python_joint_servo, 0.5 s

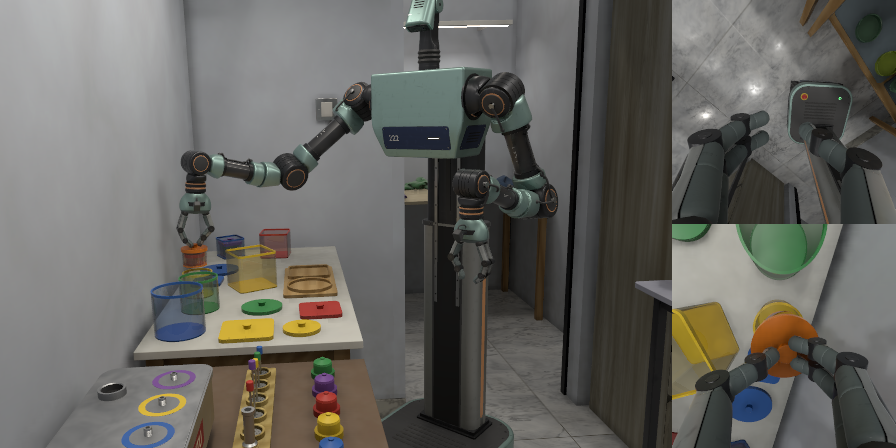R joints 34 29 67 23 -100 17, 576 -477 963, 7 -4 -100, 88 -48 8, 9, tips 0 -13 143, 12 13 145, -12 14 146. L joints -26 11 138 10 -111 98, 262 257 912, 0 0 -100, 0 -100 0, 31, tips 0 24 146, 12 -23 147, -12 -23 147. Torso joints 810. Base. Camera 1544 950 1323, -73 -65 -19, -66 75 -3
right.servo_j([0.602, 0.512, 1.178, 0.405, -1.739, 0.298])
right.gripper.move(0.009)
right.move_thumb(0.000, -0.013, 0.143)
right.move_index(0.012, 0.013, 0.145)
right.move_middle(-0.012, 0.014, 0.146)
left.servo_j([-0.459, 0.185, 2.400, 0.177, -1.929, 1.716])
left.gripper.move(0.031)
left.move_thumb(0.000, 0.024, 0.146)
left.move_index(0.012, -0.023, 0.147)
left.move_middle(-0.012, -0.023, 0.147)
torso.move(0.810)
base.move(0.000, 0.000, 0.000)

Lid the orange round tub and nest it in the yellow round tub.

right.servo_j([0.580, 0.479, 1.077, 0.377, -1.634, 0.274])
right.gripper.move(0.000)
right.move_thumb(0.000, 0.013, 0.129)
right.move_index(0.012, -0.008, 0.136)
right.move_middle(-0.012, -0.008, 0.135)
left.servo_j([-0.459, 0.185, 2.400, 0.177, -1.928, 1.716])
left.move_thumb(0.000, 0.025, 0.146)
